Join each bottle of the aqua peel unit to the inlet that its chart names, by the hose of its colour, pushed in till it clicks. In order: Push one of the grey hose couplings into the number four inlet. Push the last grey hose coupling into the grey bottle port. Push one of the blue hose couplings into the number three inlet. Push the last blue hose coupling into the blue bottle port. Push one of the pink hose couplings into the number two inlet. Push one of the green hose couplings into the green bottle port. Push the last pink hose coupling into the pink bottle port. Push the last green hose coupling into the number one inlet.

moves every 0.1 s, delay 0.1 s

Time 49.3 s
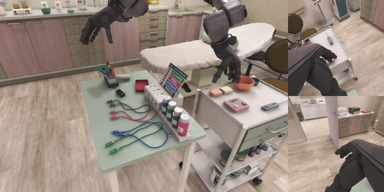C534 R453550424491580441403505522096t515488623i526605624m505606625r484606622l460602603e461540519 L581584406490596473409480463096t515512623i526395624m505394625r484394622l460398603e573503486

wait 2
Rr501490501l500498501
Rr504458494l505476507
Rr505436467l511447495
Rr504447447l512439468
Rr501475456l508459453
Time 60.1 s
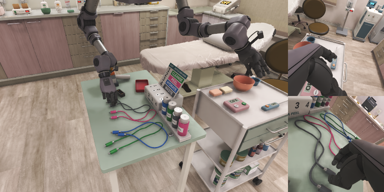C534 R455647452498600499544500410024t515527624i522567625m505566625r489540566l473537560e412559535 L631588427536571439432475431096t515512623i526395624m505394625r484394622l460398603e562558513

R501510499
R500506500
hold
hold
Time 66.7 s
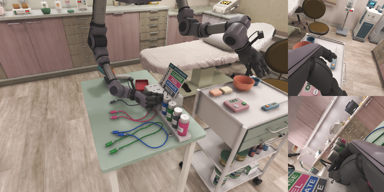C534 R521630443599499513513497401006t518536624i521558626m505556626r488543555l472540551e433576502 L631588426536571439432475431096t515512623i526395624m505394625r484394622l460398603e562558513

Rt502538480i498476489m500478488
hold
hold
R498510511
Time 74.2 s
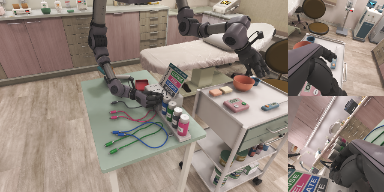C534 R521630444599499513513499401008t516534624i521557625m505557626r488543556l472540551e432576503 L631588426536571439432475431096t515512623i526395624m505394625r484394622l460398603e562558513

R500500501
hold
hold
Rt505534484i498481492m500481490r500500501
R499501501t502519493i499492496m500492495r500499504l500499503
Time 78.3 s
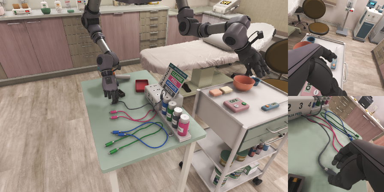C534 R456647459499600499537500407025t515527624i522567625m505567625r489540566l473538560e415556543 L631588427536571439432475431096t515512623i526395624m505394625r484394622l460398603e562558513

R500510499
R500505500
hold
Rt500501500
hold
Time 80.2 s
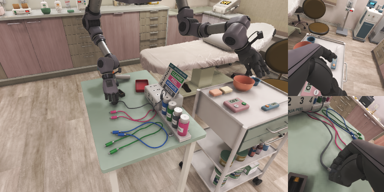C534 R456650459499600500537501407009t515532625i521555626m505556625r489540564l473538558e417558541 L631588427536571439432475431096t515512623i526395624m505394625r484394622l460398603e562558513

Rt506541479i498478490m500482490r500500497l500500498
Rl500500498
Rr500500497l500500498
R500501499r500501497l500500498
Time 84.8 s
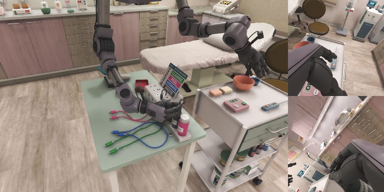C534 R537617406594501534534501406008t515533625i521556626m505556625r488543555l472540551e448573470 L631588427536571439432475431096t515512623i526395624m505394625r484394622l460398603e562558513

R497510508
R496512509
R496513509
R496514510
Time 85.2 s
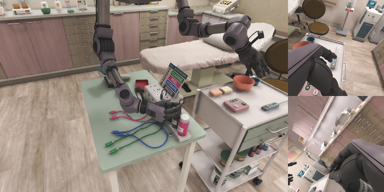C534 R536618406594501534534501406008t516534625i521557626m505557625r488543555l472540551e448573470 L631588426536571439432475431096t515512623i526395624m505394625r484394622l460398603e562558513

R496511510
R496511511
hold
hold
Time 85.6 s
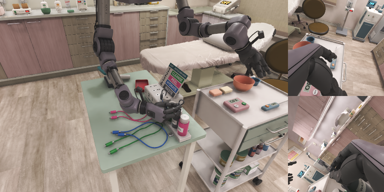C534 R536619407594501534534500406008t515536624i521558627m505559626r488543555l472540551e448573470 L631588426536571439432475431096t515512623i526395624m505394625r484394622l460398603e562558513

hold
R497508508
R498504505
R499502503
R500499501
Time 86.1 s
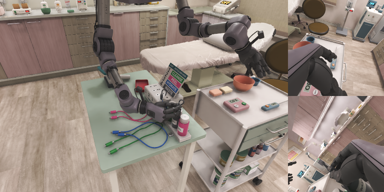C534 R536618407594501534534501406008t515536624i521558627m505559626r488543555l472540551e447573470 L631588426536571439432475431096t515512623i526395624m505394625r484394622l460398603e562558513

hold
hold
hold
hold
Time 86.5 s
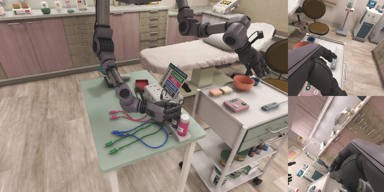C534 R536618407594502534534502406008t514536624i521558627m505559626r488543555l472540551e447574471 L631588427536571439432475431096t515512623i526395624m505394625r484394622l460398603e562558513

R500502501
R500504501
R500506501
R500508501
R500509502
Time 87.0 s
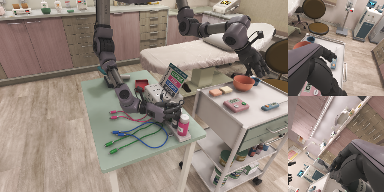C534 R536619406594501534534501406008t515536625i521558627m505558626r488543555l472540551e448573470 L631588426536571439432475431096t515512623i526395624m505394625r484394622l460398603e562558513

R500510502
hold
hold
hold
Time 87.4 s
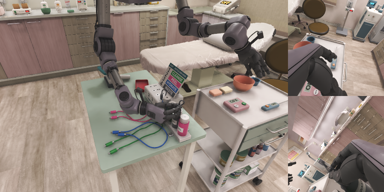C534 R536619406594501534534501406008t517535625i521557627m505557626r488543555l472540551e449573468 L631588426536571439432475431096t515512623i526395624m505394625r484394622l460398603e562558513

R500507503
R500504502
R500502501
R500500501
R500500501
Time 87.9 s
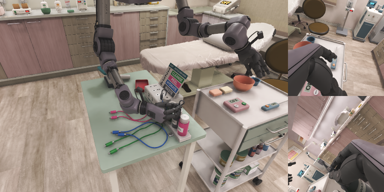C534 R536619406594502534534501406008t515535625i521557627m505557626r488543555l472540551e448573469 L631588427536571439432475431096t515512623i526395624m505394625r484394622l460398603e562558513

hold
hold
R500502502
R499504504
R498506506
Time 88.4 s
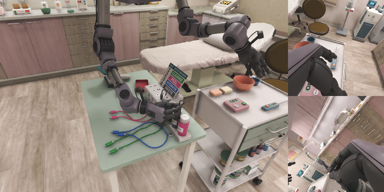C534 R536619406594502534534502406008t515535625i521558627m505558626r488543555l472540551e448573470 L631588427536571439432475431096t515512623i526395624m505394625r484394622l460398603e562558513

R498508507
R498509507
R498510508
R497510509
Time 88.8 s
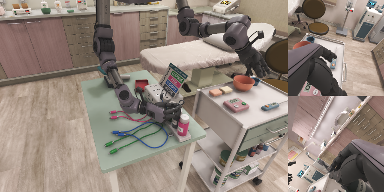C534 R536619406594501534534501406008t515535625i521558627m505558626r488543555l472540551e448573470 L631588426536571439432475431096t515512623i526395624m505394625r484394622l460398603e562558513

R497510510
hold
hold
R498507507
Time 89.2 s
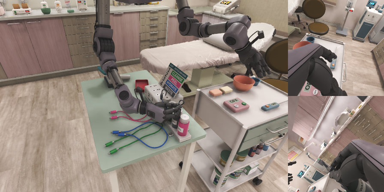C534 R536619407594501534534500406008t516536625i521559627m505559626r488543555l472540551e448573470 L631588426536571439432475431096t515512623i526395624m505394625r484394622l460398603e562558513

R498504505
R499502503
R500500501
R500500501
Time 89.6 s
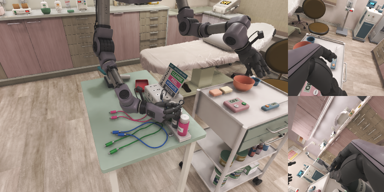C534 R536619407594502534534501406008t515536625i521558627m505559626r488543555l472540551e448573470 L631588426536571439432475431096t515512623i526395624m505394625r484394622l460398603e562558513

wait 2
Rt505536482i498477490m500480490r500500501
R499501501t503520492i499488495m500490495r500498505l500499503
Rt501501498i500503499m500501498r500497507l500499504
Rt500494500i501508500m500505499r500499505l501497506
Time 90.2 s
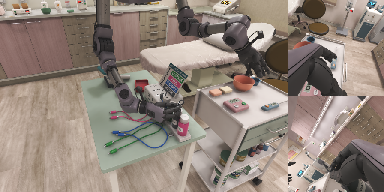C534 R536618407594502534534502406010t515535624i521559627m505560626r488541560l473539553e448573470 L631588427536571439432475431096t515512623i526395624m505394625r484394622l460398603e562558513

Rt500494500i501506499r500499506l500498506
R497500499t500494501i500503499m500503500
R495499498t500497500i500500499m500501500
R491497497500500501500t500499500i500499500
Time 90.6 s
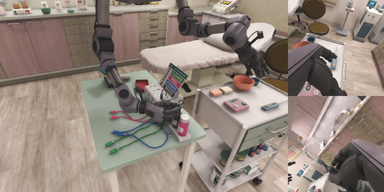C534 R535619407594502534534502406020t515529625i522565626m505564625r489540565l473537559e447573470 L631588427536571439432475431096t515512623i526395624m505394625r484394622l460398603e562558513

R482495495499501506500t500501500i500499500r500500501
R472495494497502512500m500499500
R462496494496502518500
R456498493495503522500
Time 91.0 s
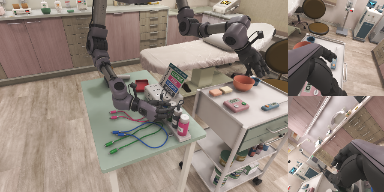C534 R523617404593519532532504405019t515530625i522564625m505564625r489540566l473537559e434573475 L631588427536571439432475431096t515512623i526395624m505394625r484394622l460398603e562558513

R453499493494503524500
R453501495494503525500
R454504497494503524500
R455507497494504524500
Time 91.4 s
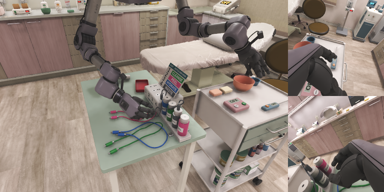C534 R504619402582551526526506404019t515530625i522564625m505563625r489540566l473537559e421570480 L631588427536571439432475431096t515512623i526395624m505394625r484394622l460398603e562558513

R456510498494504525500
R456512499494503526500
R456515499494503525500
R457518499494503525500
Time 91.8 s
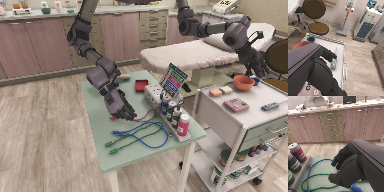C534 R482624400556582515518506402019t515530625i522564625m505563625r489540566l473537559e410566487 L631588427536571439432475431096t515512623i526395624m505394625r484394622l460398603e562558513

R458522500494503526500
R461524501494504526500
R469525502495504526500
R477525502495503526500
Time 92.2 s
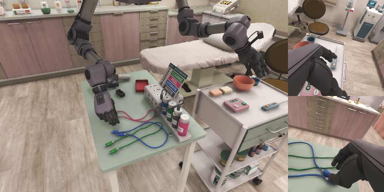C534 R466632400526596506512503401019t515530625i522564625m505563625r489540566l473537559e410567491 L631588427536571439432475431096t515512623i526395624m505394625r484394622l460398603e562558513

R489521502496503521500
R496516502497502516500
R499509501498501509500
hold
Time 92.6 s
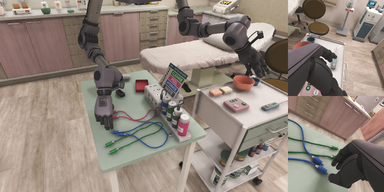C534 R460640400500600500509500400019t515530625i522564625m505563625r489540566l473537559e421572495 L631588427536571439432475431096t515512623i526395624m505394625r484394622l460398603e562558513

hold
hold
hold
hold
R501508499
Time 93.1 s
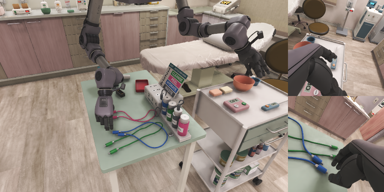C534 R460640400498600499508500400019t515530625i522564625m505563625r489540566l473537559e423573496 L631588427536571439432475431096t515512623i526395624m505394625r484394622l460398603e562558513

R502515497500501500500
R503517497
R503516497
R503513499
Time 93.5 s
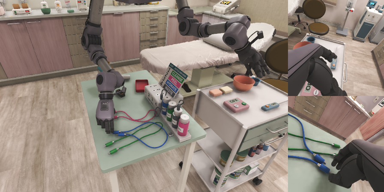C534 R461645399498600500508500400019t515530625i522564625m505563625r489540566l473537559e426574495 L631588427536571439432475431096t515512623i526395624m505394625r484394622l460398603e562558513

R504510500
R506506501
R507502501
R507501501
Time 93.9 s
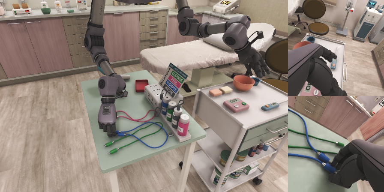C534 R463650399498600500508500400019t515530625i522564625m505563625r489540566l473537559e430575494 L631588427536571439432475431096t515512623i526395624m505394625r484394622l460398603e562558513

R508501501
R507501501
R506502500
R504502500t501500500
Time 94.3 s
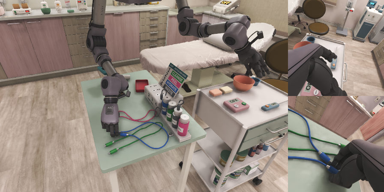C534 R466650399498600500508500400018t514530624i522564625m505563625r489540566l473537559e433576494 L631588427536571439432475431096t515512623i526395624m505394625r484394622l460398603e562558513

R502502501t502500500
hold
Rt503500500
hold
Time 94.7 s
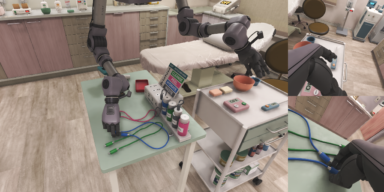C534 R467650399498600500508500400018t514530624i522563625m505563625r489540566l473537559e433576494 L631588427536571439432475431096t515512623i526395624m505394625r484394622l460398603e562558513

Rt501503500i500497500m500497500
Rt500505500i500495500m500495500
Rm500495500
Rt500506500i499494500m500495500
